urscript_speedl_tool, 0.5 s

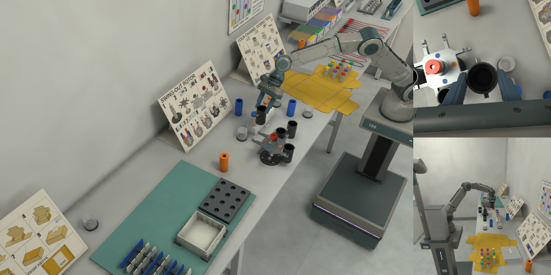R 248 1064 1312, -36 88 -31, -67 0 75, 47. Base. Camera 2083, -1 69 72, 100 1 0

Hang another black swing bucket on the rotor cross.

speedl(in_tool([0.065, -0.051, 0.073, 0.06, 0.00, -0.13]), a=5)
rq_move(161)
set_base([0.000, 0.000, 0.000])
